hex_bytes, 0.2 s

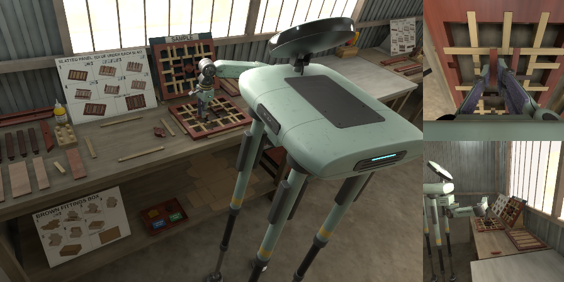R 43 806 1202, 0 100 0, -53 0 85, 13. Base. Camera 861, 7 63 77, 99 -11 0

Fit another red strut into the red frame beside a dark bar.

7FF802810800800800FFA800800800
